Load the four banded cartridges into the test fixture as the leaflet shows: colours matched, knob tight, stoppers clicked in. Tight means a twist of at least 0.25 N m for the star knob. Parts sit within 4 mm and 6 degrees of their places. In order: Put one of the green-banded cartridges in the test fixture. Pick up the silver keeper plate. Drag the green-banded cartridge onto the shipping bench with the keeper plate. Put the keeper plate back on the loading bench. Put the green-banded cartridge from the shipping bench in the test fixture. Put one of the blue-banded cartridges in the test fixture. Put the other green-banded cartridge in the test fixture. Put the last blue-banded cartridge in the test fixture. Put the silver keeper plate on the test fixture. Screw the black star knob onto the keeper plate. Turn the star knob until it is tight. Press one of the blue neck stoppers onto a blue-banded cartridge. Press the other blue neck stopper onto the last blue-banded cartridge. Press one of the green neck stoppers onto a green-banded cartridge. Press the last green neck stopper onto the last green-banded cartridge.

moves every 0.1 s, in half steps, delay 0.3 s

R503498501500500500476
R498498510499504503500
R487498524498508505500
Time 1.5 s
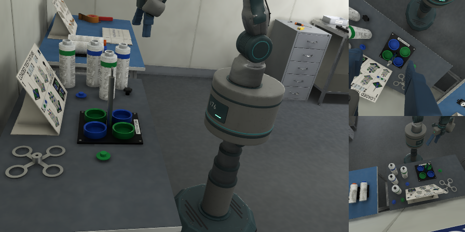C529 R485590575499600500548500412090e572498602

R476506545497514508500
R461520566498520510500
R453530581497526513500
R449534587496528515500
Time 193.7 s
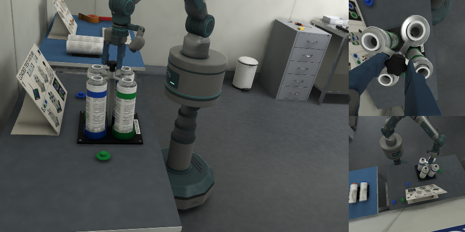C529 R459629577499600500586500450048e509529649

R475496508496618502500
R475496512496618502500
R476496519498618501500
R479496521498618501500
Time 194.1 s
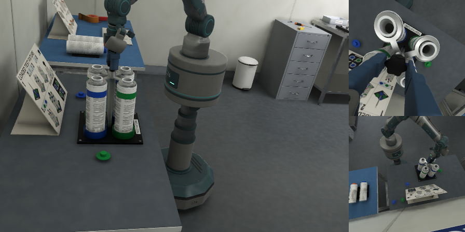C529 R454629574500600500518500402048e507532647

R484496526499618503500
R487496529499616503500
R493496530499616503500
R497496530499614503500
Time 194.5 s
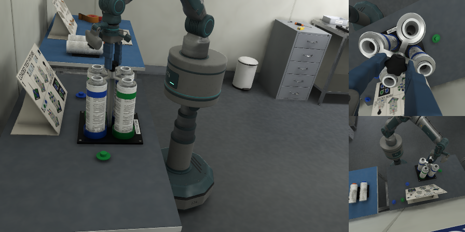C529 R450629575500600499436499423048e505532648

R502498528499604503500
R505498524501588502500
R507498519501568502500
R507498514501548502500
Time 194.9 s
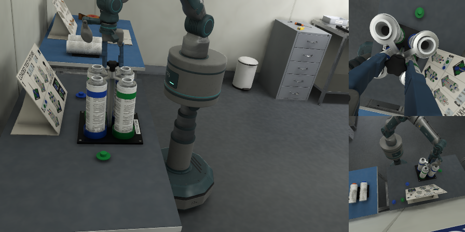C529 R447629580499600498400499497048e504530651

R505498511503526501500
hold
hold
R502498504500500500500
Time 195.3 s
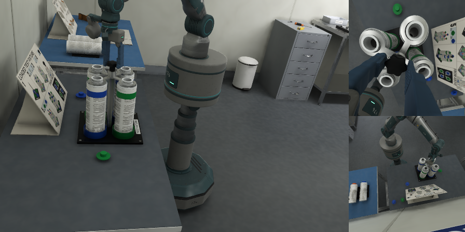C529 R448629582499600498408500540048e505529652

hold
hold
hold
R502498504500500500511
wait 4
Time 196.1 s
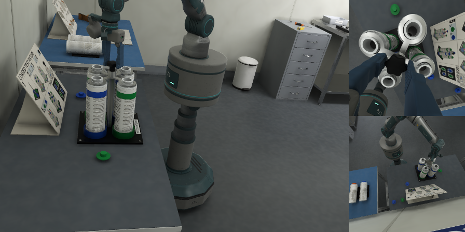C529 R448629582499600498409500541048e505529652

R502498504500498500500
R502496504500496500500
R497496504501484502500
R494496501501468502500
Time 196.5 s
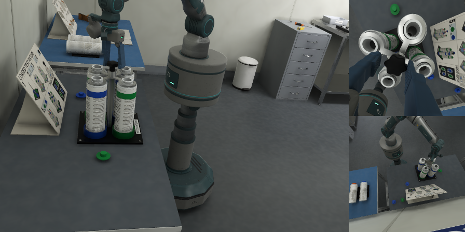C529 R448629582499600498409500540059e505529652

R493498495500450500500
R494498487500432500500
R498498483500414500500
R506496479500400500500
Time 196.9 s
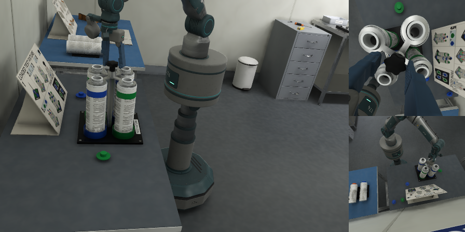C529 R447629582499600499402499519059e504530651

R510496480501392502500
R514496480499390503500
R519496484500392500500
R522496489500392500500
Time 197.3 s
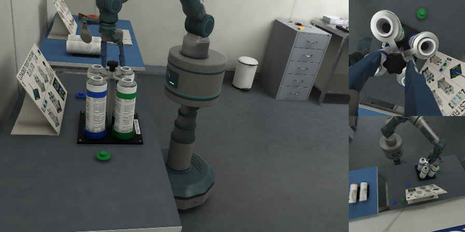C529 R447629577499600499413498450059e504533648

R524498495500392500500
R526498498500390500500
R526498503500390500500
R526496507500392500500
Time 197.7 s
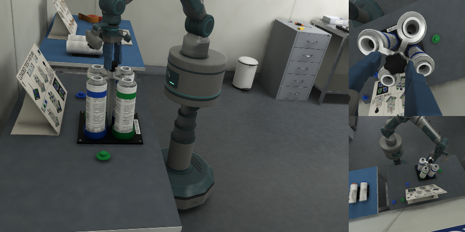C529 R451629574499600499477499403059e506533647

R524496513500392500500
R522496518500392500500
R520498522500392500500
R516498523500390500500
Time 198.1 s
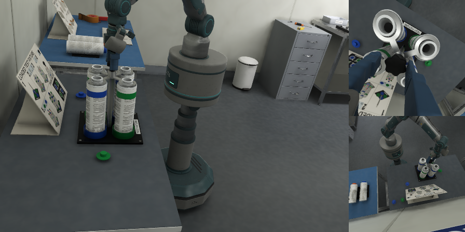C529 R457629574499600499555500416059e509530648

R511496526500390500500
R505498529503392501500
R500496527503402501500
R495498522500414500500
